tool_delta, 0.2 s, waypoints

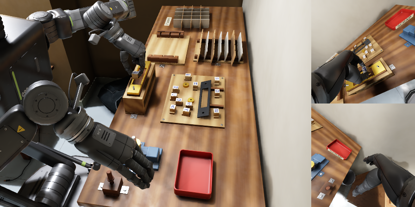R -101 487 347, 0 100 0, 98 0 -19, 96, tips 15 -12 123, 21 106 124, 4 106 125, -13 107 122, -28 104 102. L -102 540 793, 0 100 0, -98 0 19, 8, tips 15 -30 124, 16 -61 125, 7 -45 63, -10 -43 56, -22 -41 51. Base. Camera 1480, -4 66 75, 100 6 0

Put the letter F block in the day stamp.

R500500500 L498499507500500497492t502482495i502516494m500500500r500500500l500500500 B500500500
